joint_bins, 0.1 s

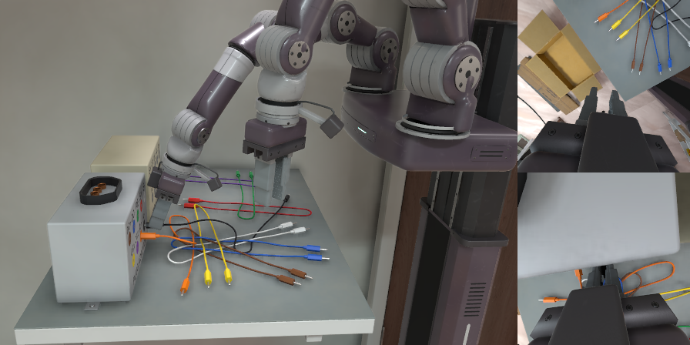R joints -29 67 19 54 -26 24 51, 581 54 67, 35 -1 -94, 0 -100 1, 12. L joints 23 20 14 118 6 26 -74, 370 309 238, 4 -4 -100, -72 -70 0, 25. Torso joints 861. Base. Camera 465 989 524, -10 -93 -34, -99 10 4

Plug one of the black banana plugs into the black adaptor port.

129 130 125 126 131 130 124 0 128 128 128 128 128 128 128 67 128 128 128 128
